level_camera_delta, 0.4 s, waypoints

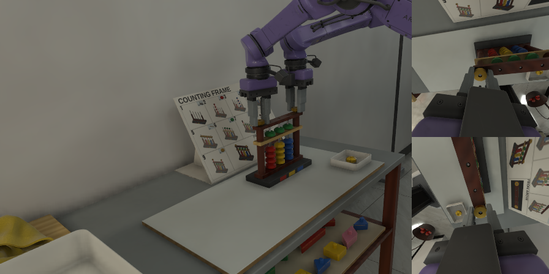R 269 260 1102, 0 100 0, -65 0 76, 29. L 133 259 976, 0 100 0, 91 0 41, 29. Base. Camera 466, -2 29 96, 100 8 0

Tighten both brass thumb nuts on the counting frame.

R499500499500627500471 L499501501500626500471 B500500500
